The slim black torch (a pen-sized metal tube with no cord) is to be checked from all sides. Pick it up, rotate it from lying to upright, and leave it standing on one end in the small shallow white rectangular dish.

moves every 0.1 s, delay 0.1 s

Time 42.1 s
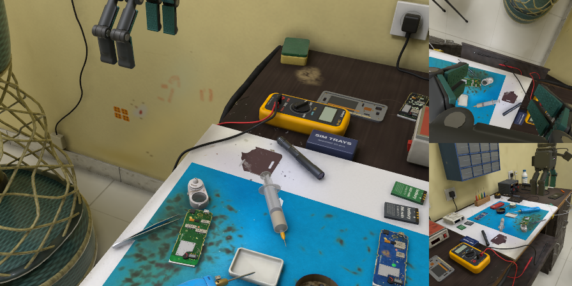C537 R474580413500600500542500591112e379451431

hold
R504501501500501500500
R510502502500502500500
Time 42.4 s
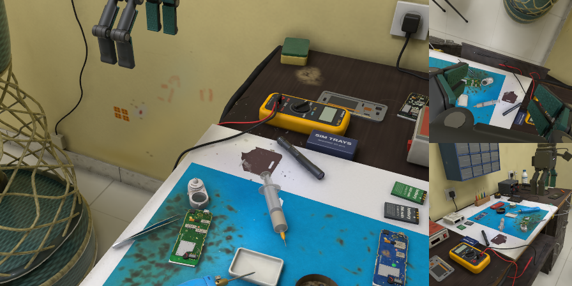C537 R475580413500600500542500591112e379451431

R522505505500504500500
R534509507500507500500
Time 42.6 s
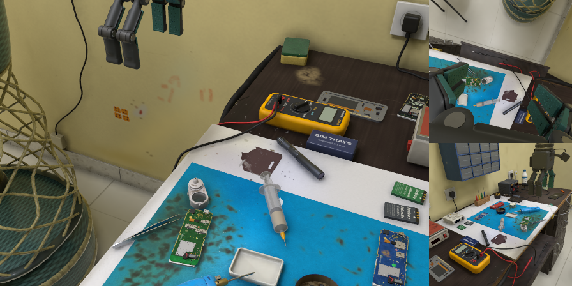C537 R478580414500600500544500590112e381452431

R544514509500510500500
R549517510500512500489
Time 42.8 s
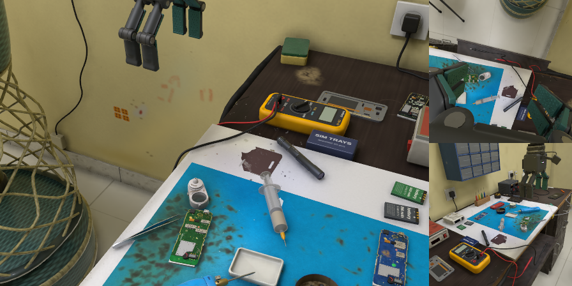C537 R486583415500600500550500587112e387455433

R551520510500514500500
R550522510500515499467
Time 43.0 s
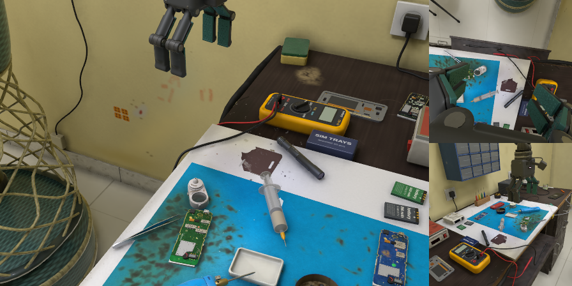C537 R497587418499600500558500581103e397461436

R549524510499515499500
R548526510499515499470
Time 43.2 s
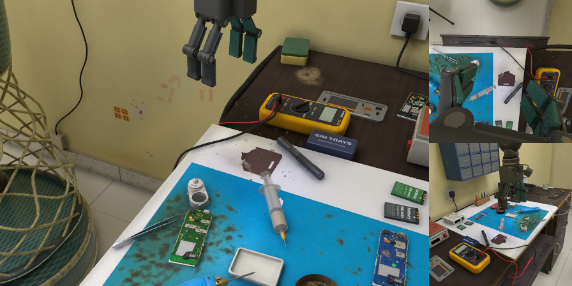C537 R508592420499600500567500574080e407468440

R547530510500514499500e538539501
R545533509500514499500e535541493
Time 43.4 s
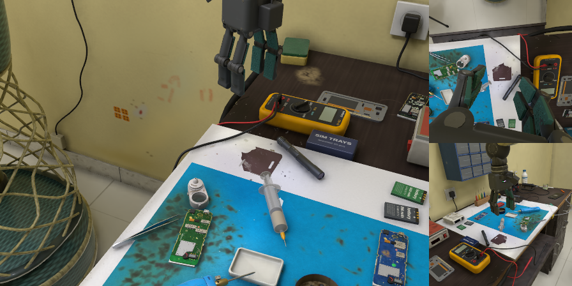C537 R519598422499600500575501566060e416476443

R538535506500513499500e530541488
R531536506500510499500e526538489
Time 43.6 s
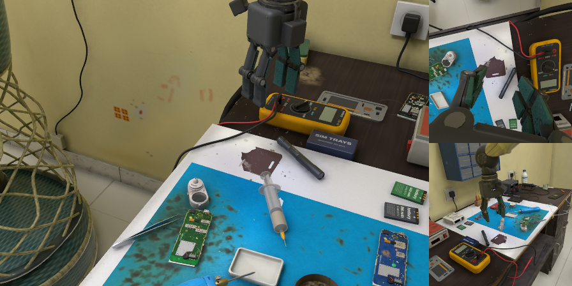C537 R528605424499600500581501558060e424485442

R521531504500507499500e519529494
R510522501e511517499
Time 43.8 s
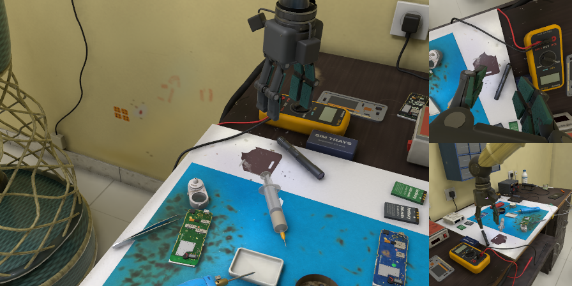C537 R534613426499600500585501552060e430494439

R503512500499501499500e504507500
Re500501500
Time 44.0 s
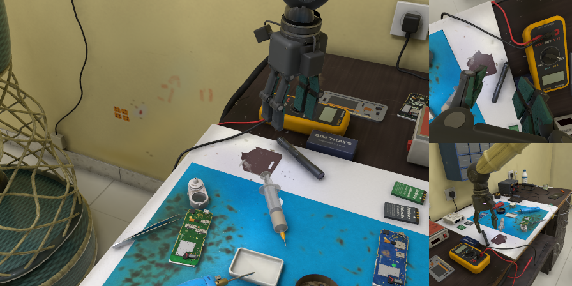C537 R536617426499600500586501551060e433499439

hold
hold
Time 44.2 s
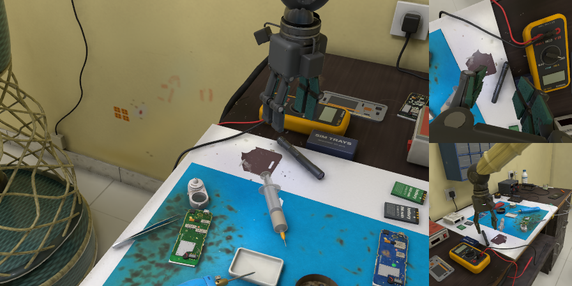C537 R536617426500600500586501551060e433499439

R500501500500500500494
R501505500
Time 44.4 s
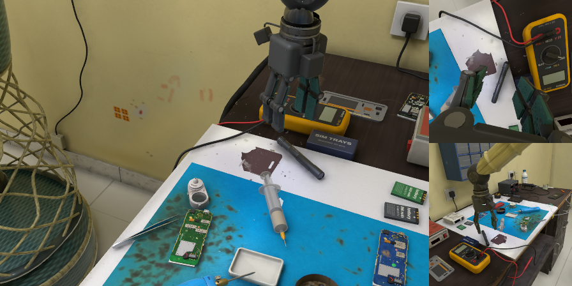C537 R536617426500600500586500551060e433499439

R502511501500500500478
R504521501500501500500
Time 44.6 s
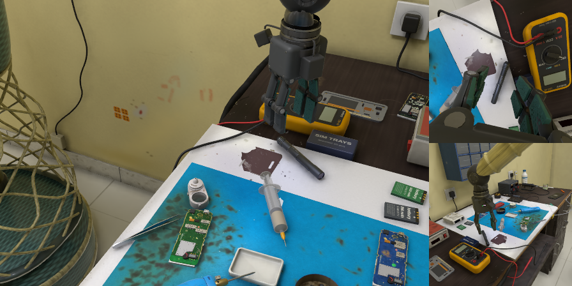C537 R536619426500600500586501551051e433500439

R505529501
R503531501
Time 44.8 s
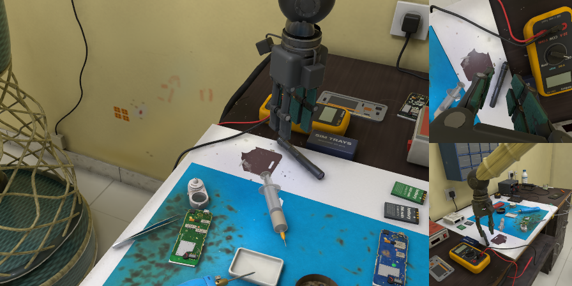C537 R537624426499600500587501550035e435503439

R501526501e506514492
R500518500e503510488
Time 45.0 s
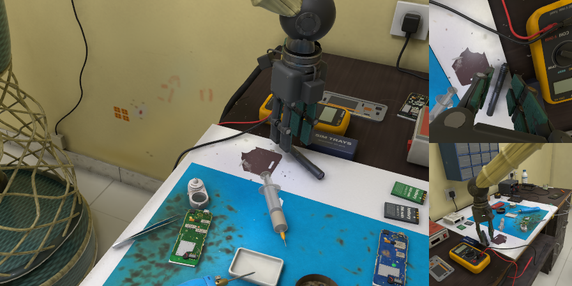C537 R538631426499600500587501550035e437507439

R500511500e501506490
R500506500
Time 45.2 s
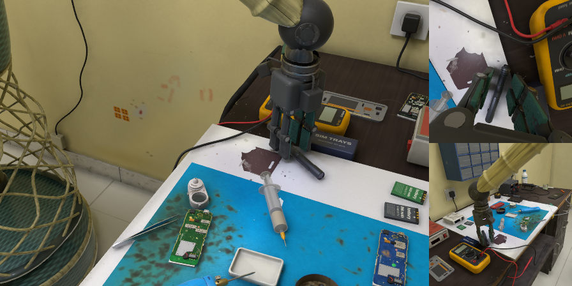C537 R538634426499600500587501550035e438510436

hold
hold
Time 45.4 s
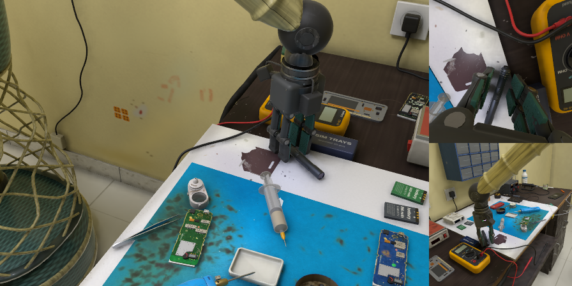C537 R538635426499600500587501550035e439511435

R500500500500500499464
hold
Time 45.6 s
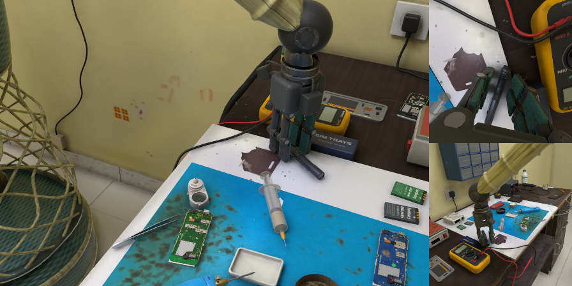C537 R538635426500600500587500550035e439511435

hold
hold
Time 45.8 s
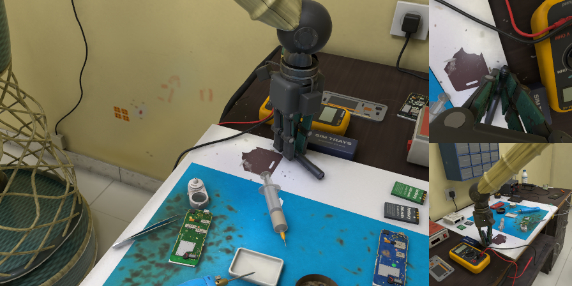C537 R538635426500600500587500550016e438510435

hold
hold
R500493500
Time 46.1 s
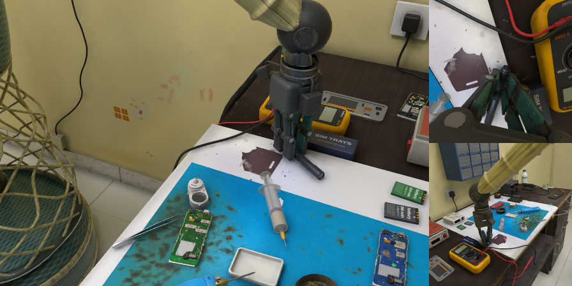C537 R538635426500600500587500550016e438510435

R500484500
R499471501
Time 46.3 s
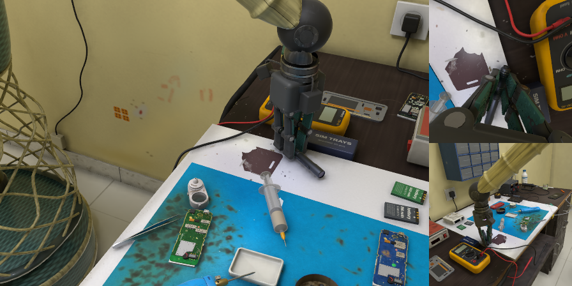C537 R538633426500600500587500550016e438510435

R499464501
R500468500
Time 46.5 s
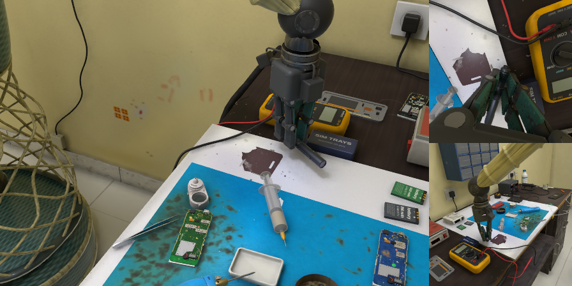C537 R538627426501600500587500550016e437506435

R500480500
R500491500
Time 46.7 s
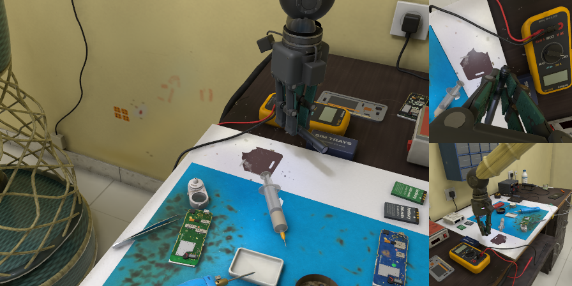C537 R538620426501600500587500550016e434502436

R500498500
hold
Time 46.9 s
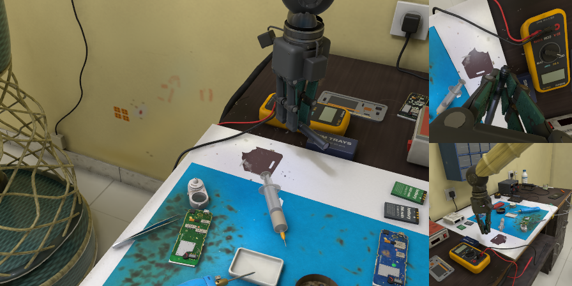C537 R538619426500600500587500550016e434501436

hold
R499497499502502500500
R499494498504504499500
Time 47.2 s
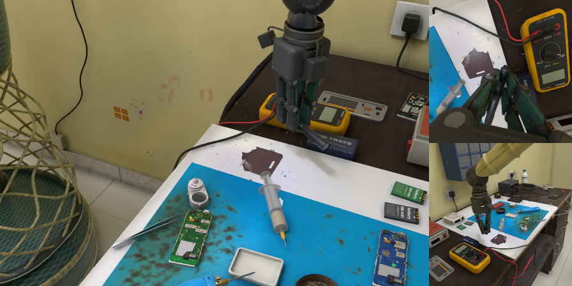C537 R538619426500600500587500550016e434501436

R497489495507506496500
R495486492509509495500
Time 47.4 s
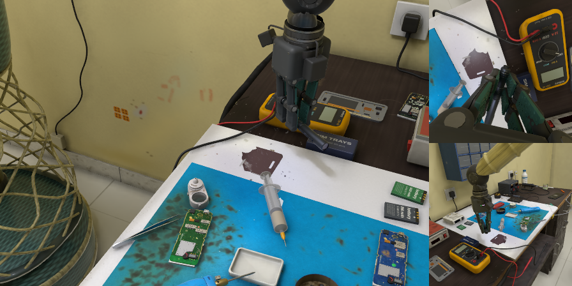C537 R537618426501600502588498547016e433501434

R494483488511511494500
R493484485513512493500
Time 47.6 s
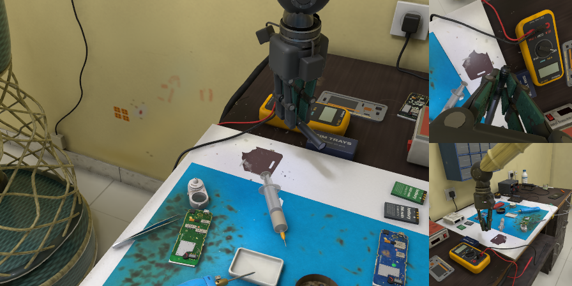C537 R537615424505599509591492541016e430497429

R492485483514512493500
R491486482513512493500
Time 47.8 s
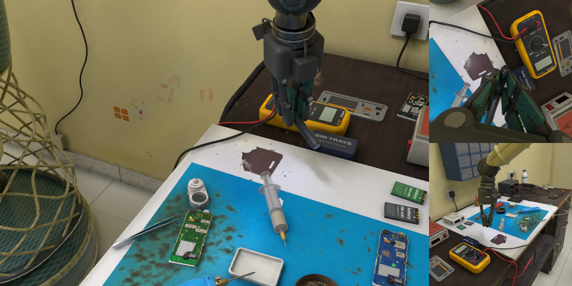C537 R535612421511598517593484532016e426494421

R491488482513512493500
R492489483513512493500
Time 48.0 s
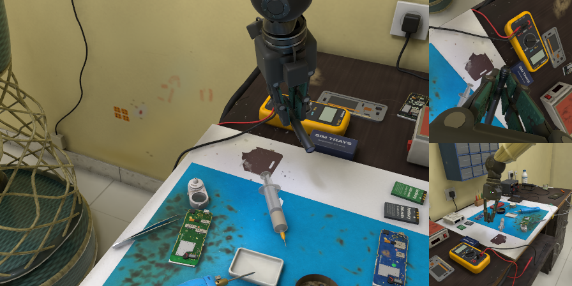C537 R533609417518595526595476521016e421491412

R491490481513512493500
R490491481513512493500
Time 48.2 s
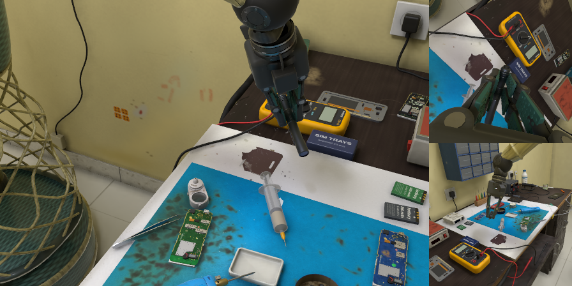C537 R531606413526591533595470509016e415490403

R490492481513512493500
R491493480513512493500
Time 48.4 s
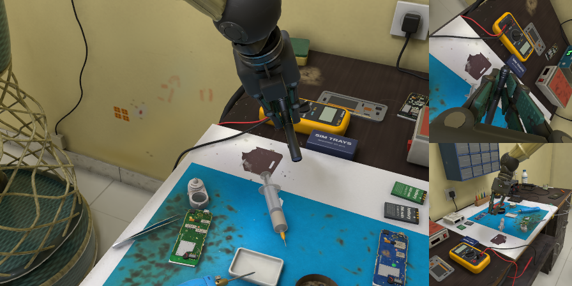C537 R529604409534586539593464497016e409490394

R491493480513512493500
R490494480513512493500
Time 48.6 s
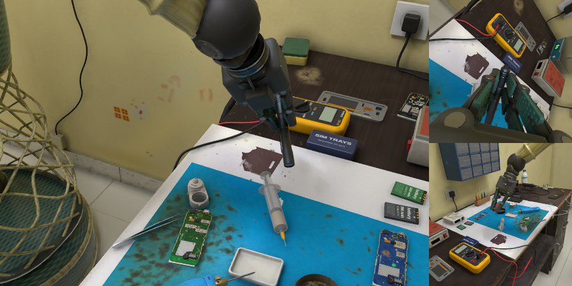C537 R527603404542580543591460485016e403491384

R490494480513513493500
R490494480513513493500
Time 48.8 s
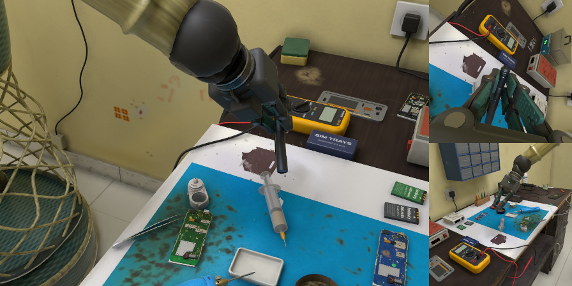C537 R525601400550573546586458473016e396494374

R490495480513512493500
R490496480513512493500
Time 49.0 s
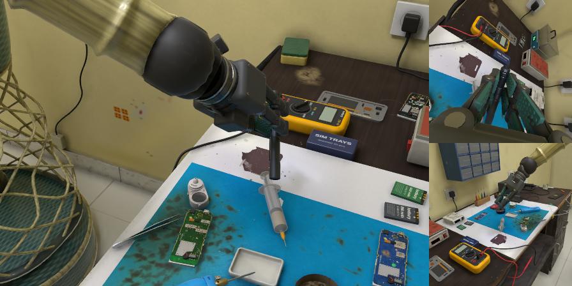C537 R523600395559566548581457460016e388498365

R490497479513512493500
R490497480513512493500
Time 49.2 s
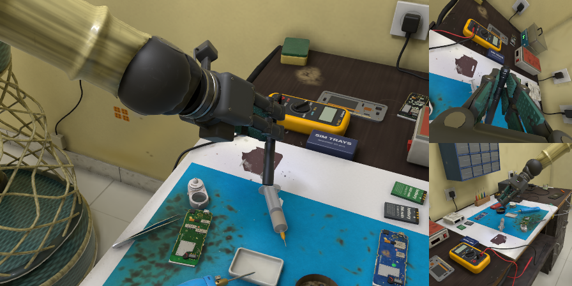C537 R521599391566558548574457449016e381504356

R490497480513512492500
R490498480513512492500
